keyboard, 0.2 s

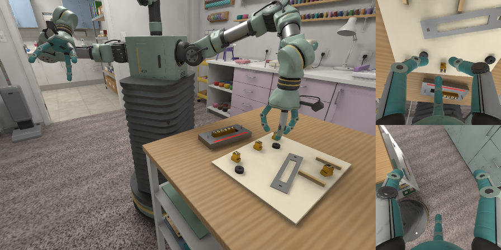R -502 96 740, 8 73 -68, -92 31 22, 142, tips 0 -82 147, 71 41 147, -71 41 147. L 298 288 546, 0 100 2, -31 2 -95, 48, tips 0 32 147, 27 -16 147, -28 -16 146. Base. Camera 1166, 0 43 90, 100 1 0

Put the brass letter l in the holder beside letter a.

L> d18 s21 q22
